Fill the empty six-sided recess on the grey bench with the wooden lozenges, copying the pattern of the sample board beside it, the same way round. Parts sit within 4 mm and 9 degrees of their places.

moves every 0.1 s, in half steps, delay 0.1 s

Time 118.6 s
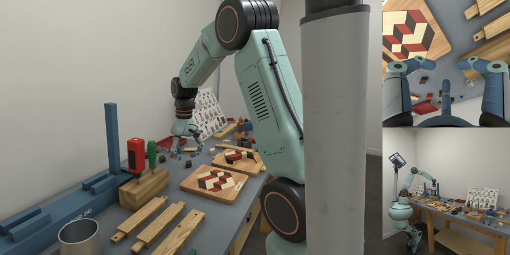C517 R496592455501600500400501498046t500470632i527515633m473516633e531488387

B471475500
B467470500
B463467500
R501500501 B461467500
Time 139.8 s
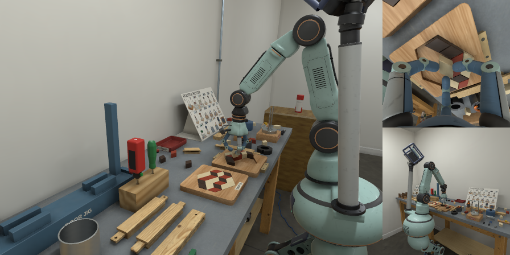C517 R552609509499600501496499600028t500477632i519511632m482510632e602482480

hold
hold
Rt500501500i496497498m503500499
R503502500
R506506500501502501500
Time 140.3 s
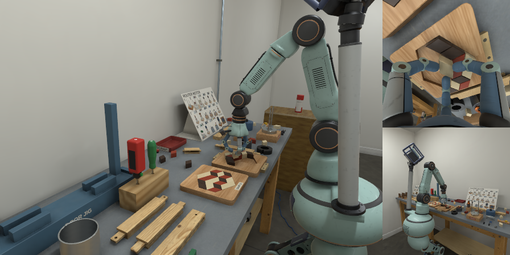C517 R552609509499600501496499600028t500477632i519511632m482510632e602482480

R503508500
R500510500
R500512500
R500512500
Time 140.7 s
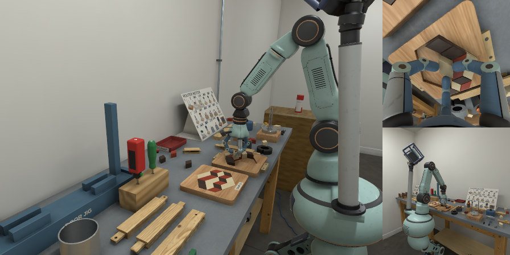C517 R552612509499600502497498600028t500476633i519510633m482510632e601482481

R500510500
R500510500
R500512500
R497512500
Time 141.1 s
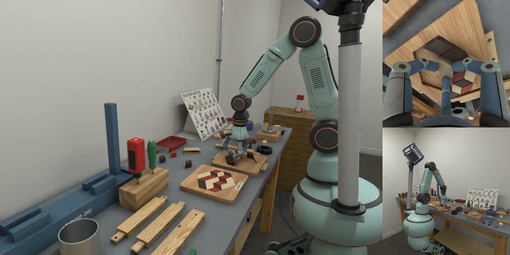C517 R552614509499600502497498600028t500476633i519510633m482510632e599483482

R497508500500502500500
hold
hold
R500502500t500501499i497498498m501500500
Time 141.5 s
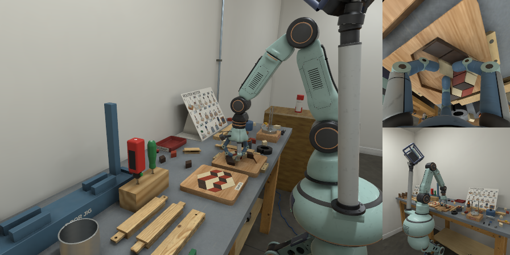C517 R552615509499600502498498600028t500476633i519510633m482510632e598483482

Ri498499499
Rt500499500i501500500m499500500
Rt500497500i502501500m498501500
R500496500t500495500i504503500m496503500
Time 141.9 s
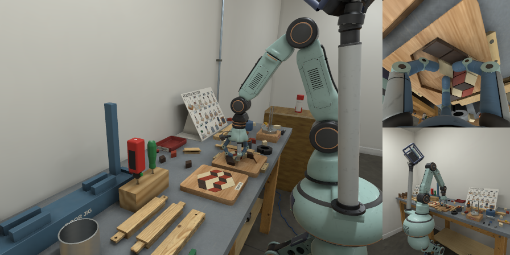C517 R552615509499600502498498600030t500475633i520510633m481510632e598484482

R500488503t500494500i507504500m493505500
R498480513i506504500m494504500
R495474527
R493472551500498500500i501501500m498501500
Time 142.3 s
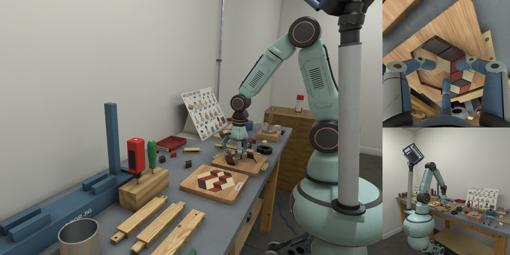C517 R551611511498600502498498600044t500470633i526515633m475515632e600483482

R491472572500496500500
R490478589499494499500
R488484599499494499500
R490490606501494499500
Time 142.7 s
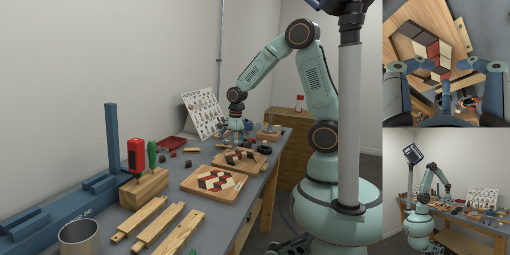C517 R549606533499600500493500600045t500469633i526515633m474515633e597485487

R492496606501494499500
R494502605500492500500
R497510605500492500500
R500518605501494499500
